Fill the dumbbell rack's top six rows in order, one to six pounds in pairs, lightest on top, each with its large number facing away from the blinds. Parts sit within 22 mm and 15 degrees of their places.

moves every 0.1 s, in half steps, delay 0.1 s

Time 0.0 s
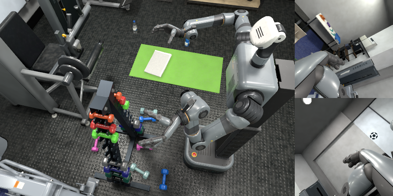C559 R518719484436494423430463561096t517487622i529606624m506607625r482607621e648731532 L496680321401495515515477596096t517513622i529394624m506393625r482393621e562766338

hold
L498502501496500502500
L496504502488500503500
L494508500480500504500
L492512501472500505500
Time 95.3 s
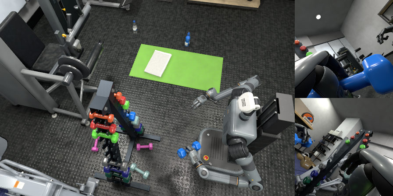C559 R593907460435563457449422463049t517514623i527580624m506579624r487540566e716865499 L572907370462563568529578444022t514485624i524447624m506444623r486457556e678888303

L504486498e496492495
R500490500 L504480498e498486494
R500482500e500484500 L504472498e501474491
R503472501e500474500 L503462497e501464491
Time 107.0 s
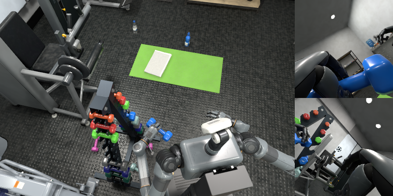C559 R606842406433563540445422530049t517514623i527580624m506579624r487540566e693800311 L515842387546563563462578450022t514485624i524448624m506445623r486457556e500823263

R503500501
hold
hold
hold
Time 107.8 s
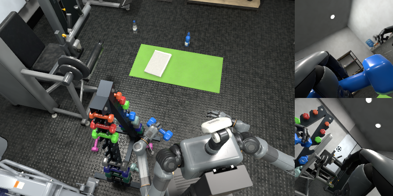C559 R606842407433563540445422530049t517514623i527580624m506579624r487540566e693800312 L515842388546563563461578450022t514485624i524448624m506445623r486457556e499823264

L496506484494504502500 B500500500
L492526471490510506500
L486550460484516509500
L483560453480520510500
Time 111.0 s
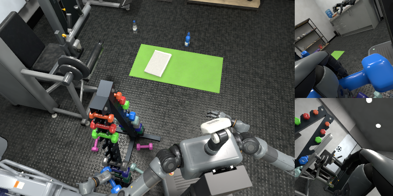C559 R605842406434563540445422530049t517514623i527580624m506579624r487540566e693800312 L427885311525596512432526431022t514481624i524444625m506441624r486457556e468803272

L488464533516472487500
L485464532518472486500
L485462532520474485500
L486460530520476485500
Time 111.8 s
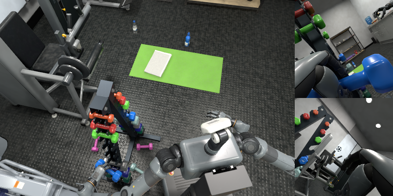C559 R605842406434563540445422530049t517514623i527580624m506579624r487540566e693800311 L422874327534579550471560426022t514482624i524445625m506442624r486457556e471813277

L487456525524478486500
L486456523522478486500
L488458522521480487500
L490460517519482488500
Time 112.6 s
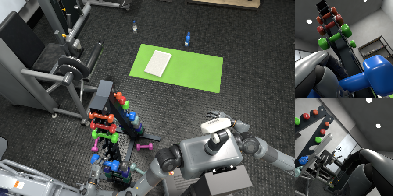C559 R605842407434563540445422530049t517514623i527580624m506579624r487540566e693800311 L417864336531557576499581441022t512484624i524447624m506444623r486457556e476820278

hold
hold
L511488517
L521490539498498501500
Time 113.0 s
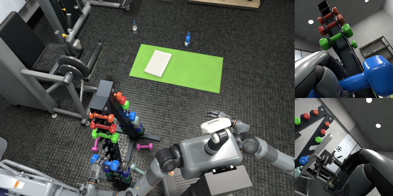C559 R605842406433563540445422530049t517514623i527580624m506579624r487540566e693800312 L418864337530556577500581441022t512485624i524448624m506444623r486457556e477820277

L527494554497496499500
L528496556
L522496552499498498500e516520508
L517496545e510520513
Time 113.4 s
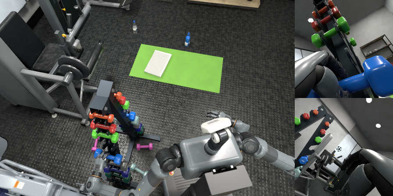C559 R606842407433563540445422530049t517514623i527580624m506579624r487540566e693800312 L422865348530557577501580440022t512485624i524448624m506444623r486457556e480822276

L512500538e503512512
L510504535e498508512
L508508525e498508512
L506512519e495508513
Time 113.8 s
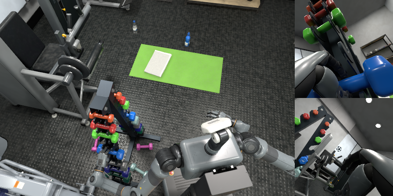C559 R606842406433563540445422530049t517514623i527580624m506579624r487540566e693800312 L425869357529556578502581441022t512485624i524448624m506444623r486457556e482827281

L504514514e491506515
L501514508e492504516
L501514502e490504513
L500512500e491502510
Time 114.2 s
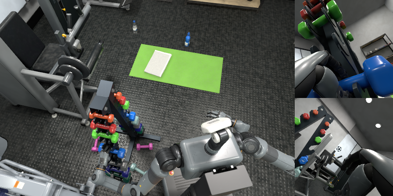C559 R606842407433563540445422530049t517514623i527580624m506579624r487540566e693800312 L425874360528556578501581441022t512485624i524448624m506444623r486457556e482829285

L499502498e492500506
L503496497e494500500
Le497500497
L501496497
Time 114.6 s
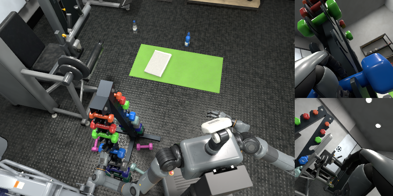C559 R606842406433563540445422530049t517514623i527580624m506579624r487540566e693800312 L425875360529556577501581441022t513484624i524448624m506444623r486457556e481829286

L501490497498500501500
Lt506463489
hold
hold
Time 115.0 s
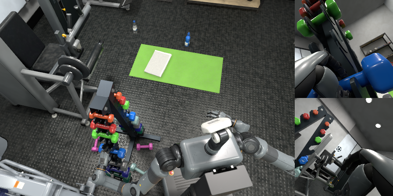C559 R606842407433563540445422530049t517514623i527580624m506579624r487540566e693800312 L425875360529557577501580441022t513485624i524448624m506444623r486457556e481829285

L501490497498500501500
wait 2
Lt505462490
L503490497498500501500
hold
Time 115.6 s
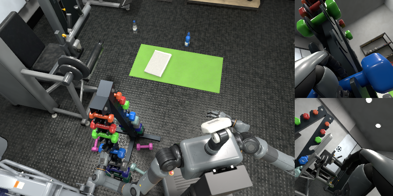C559 R606842407433563540445422530049t517514623i527580624m506579624r487540566e693800312 L425875360528557577501580440022t513485624i524448624m506444623r486457556e482829285

hold
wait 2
L502498499500500500500t502478496i499507497m500505497
Lt500498500i500501500m500501500
Lt500501500i500499500m500499500
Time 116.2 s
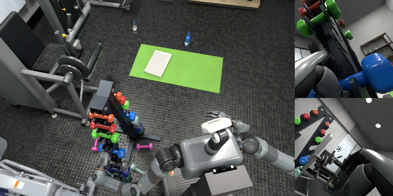C559 R606842406433563540445422530049t517514623i527580624m506579624r487540566e693800312 L426875360528557578501581441023t513485624i524447624m506444623r486457556e482829285

Lt500501500i500498500m500498500
Lt501500500i500497500m500497500
Lt501501499i500497500m500497500
Lt502502500i501488501m500489501r500501503
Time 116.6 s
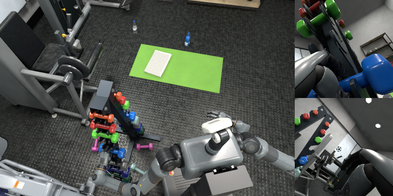C559 R606842406433563540445422530049t517514623i527580624m506579624r487540566e693800312 L426875360528557577501580440029t513489624i524445624m506441623r486457556e482829285

Lt504504499i502482500m500483501r500501505
Lt504505500i502484501m500482501r500501505
Lt502501500i501485500m500486500r500501505
Lt501497500m500491500r500501505
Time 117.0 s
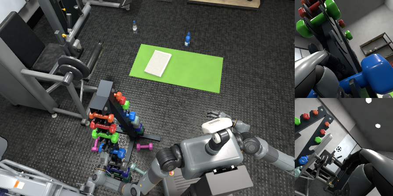C559 R606842406433563540445422530049t517514623i527580624m506579624r487540566e693800312 L426875360528557577501580440051t516493623i526427625m506424624r487458561e482829285

Lt500495500m500494500r500501504
Lt500495500r500501503
hold
Lt500497500
Lm500501500
Lt500497501m500501501
L495494493m500502501
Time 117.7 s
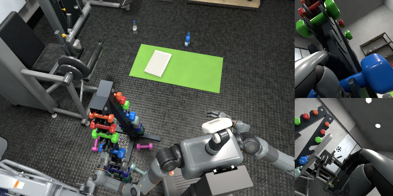C559 R606842406433563540445422530049t517514623i527580624m506579624r487540566e693800312 L426875360528557577501580440053t517488623i527420624m506417624r487460566e482829285

L489488479501502497500
L482480458t500496500m500502500
L473472435501500497500
L472470416t500500499
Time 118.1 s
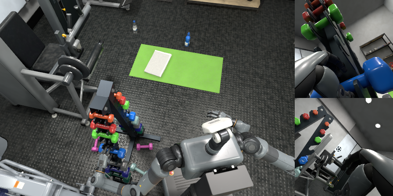C559 R606842406433563540445422530049t517514623i527580624m506579624r487540566e693800311 L423872352529557577500580441048t517485624i527420624m506421625r487460566e480827282

L476470406498504496500
L493470410496514495500t500502500
L519470421491524495500
L540470436488532496500
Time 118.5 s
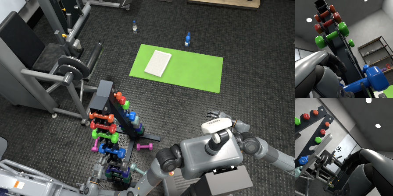C559 R606842406433563540445422530049t517514623i527580624m506579624r487540566e693800312 L422866332537559572497578438050t517486624i527420624m506420625r487460566e477820277

L550470444486534497500
L558474463487534501500
L575482493489532505500
L585490523490528506500e531476455
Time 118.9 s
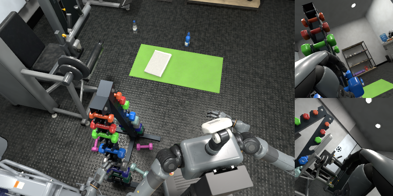C559 R606842406433563540445422530049t517514623i527580624m506579624r487540566e693800312 L433861324550565557482573433050t517487624i527420624m506420625r487460566e477813270

L589496543491524510500e532484463
L587498557492520512500e527490471
L586502566495518513500
L582504572497514514500
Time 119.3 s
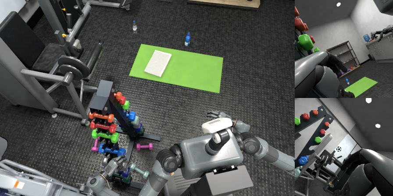C559 R606842406433563540445422530049t517514623i527580624m506579624r487540566e693800312 L453861333554573543465566433050t517487624i527420624m506420625r487460566e484809261

L575504577500512515500
L571506581502510514500
L568506584504506514500
L568504586504504514500
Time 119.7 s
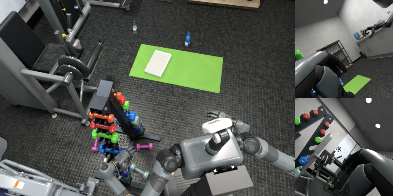C559 R606842406433563540445422530049t517514623i527580624m506579624r487540566e693800311 L470862351548579538451560437050t517487624i527420624m506420625r487460566e487810260

L570498584505504513500
L572492578508502510500e508526514
L574486573509500507500e512530514
L579480569510500502500
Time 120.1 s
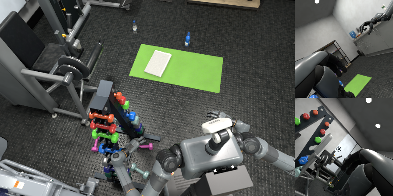C559 R606842406433563540445422530049t517514623i527580624m506579624r487540566e693800311 L486861368543581541445559441050t517487624i527420624m506420625r487460566e488815263

L579474565511498500500
L579464560514494496500
L575454551518492492500
L570448542521490489500
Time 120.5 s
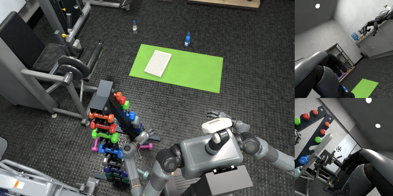C559 R606842406433563540445422530049t517514623i527580624m506579624r487540566e693800311 L503853381544575549449566445050t517487624i527420624m506420625r487460566e492820265

L562448535520488485500
L550452527516488487500e553522497
L536464518513490490500
L522478510508494492500
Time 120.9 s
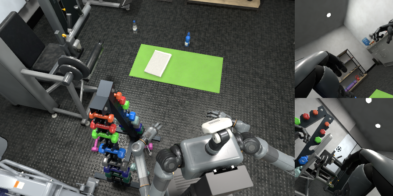C559 R606842406433563540445422530049t517514623i527580624m506579624r487540566e693800312 L513844387545565561458576450050t517486624i527420624m506420625r487460566e499824264

L510490504505498496500
hold
hold
hold
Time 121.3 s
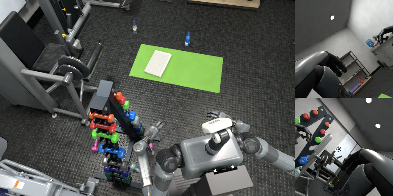C559 R606842406433563540445422530049t517514623i527580624m506579624r487540566e693800312 L515842388546562564461578451050t517486624i527420624m506420625r487460566e503825264

hold
hold
L500504500
hold
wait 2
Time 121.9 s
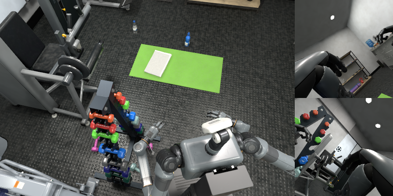C559 R606842406433563540445422530049t517514623i527580624m506579624r487540566e693800312 L515842388546562564461578451050t517486624i527420624m506420625r487460566e504825265

B503500497
B512500486
B527499469
L501502508 B541498452
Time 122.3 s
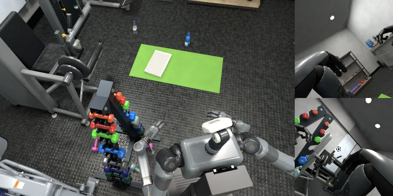C559 R608842408434562542446422531049t517514623i527580624m506579624r487540566e692800312 L517842391547562563460578453050t517486624i527420624m506420625r487460566e501825273

R501504508 B551497441
B557497436
B558497435
B557497436
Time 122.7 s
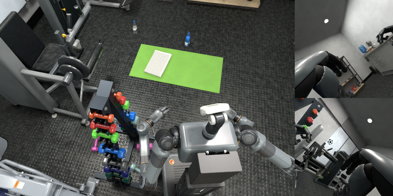C559 R622842424443563553452422540049t517514623i527580624m506579624r487540566e687800314 L530842425557562553452578460050t517486624i527420624m506420625r487460566e492825311

B550497443
B540498456
B526499472
B511499489
